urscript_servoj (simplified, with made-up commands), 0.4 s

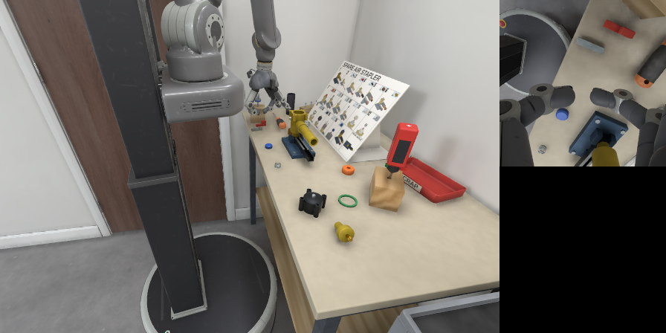R joints -45 30 -3 135 12 19 5, 318 259 917, -5 3 -100, 95 30 -4, 17, tips 0 -21 158, 30 119 162, 0 19 160, -30 123 159. Torso joints 860. Base. Camera 2 -681 1295, 23 81 -54, 96 -28 -1
servoj([-0.7935, 0.5214, -0.0512, 2.3535, 0.2040, 0.3374, 0.0839])
rq_move(227)
set_thumb([0.000, -0.021, 0.158])
set_index([0.030, 0.119, 0.162])
set_middle([0.000, 0.019, 0.160])
set_ring([-0.030, 0.123, 0.159])
set_torso([0.860])
set_base([0.000, 0.000, 0.0000])

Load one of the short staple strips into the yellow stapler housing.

servoj([-0.9069, 0.5362, -0.1386, 2.3472, 0.3134, 0.3412, 0.3235])
rq_move(226)
set_index([0.030, 0.124, 0.157])
set_ring([-0.030, 0.125, 0.157])
